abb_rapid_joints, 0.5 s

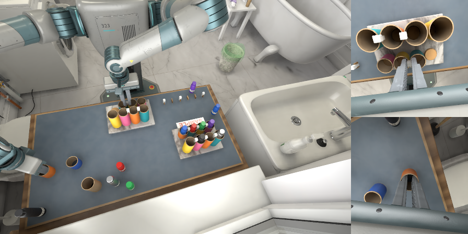R joints 114 52 -122 89 -75 78 -115, 639 -415 50, 0 0 -100, -55 -84 0, 12. L joints 123 7 -111 116 115 -63 94, 436 -51 91, 0 0 -100, -5 -100 0, 12. Torso joints 533. Base. Camera 901 -47 778, -42 24 -88, 32 94 11
T_ROB_R: MoveAbsJ [114.5,52.1,-121.9,89.3,-74.7,78.4,-115.2], vmax, fine, tool0;
T_ROB_R: g_MoveTo 11.9;
T_ROB_L: MoveAbsJ [122.7,6.6,-110.9,115.5,114.8,-63.4,94.0], vmax, fine, tool0;
T_ROB_L: g_MoveTo 12.1;
Set_torso [533.0];
Set_base [0.0,0.0,0.0];

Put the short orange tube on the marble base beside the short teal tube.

T_ROB_R: MoveAbsJ [118.8,54.2,-120.9,100.3,-74.9,80.5,-106.3], vmax, fine, tool0;
T_ROB_R: g_MoveTo 17.0;
T_ROB_L: MoveAbsJ [123.1,6.9,-110.3,115.6,115.4,-63.9,93.4], vmax, fine, tool0;
T_ROB_L: g_MoveTo 23.9;
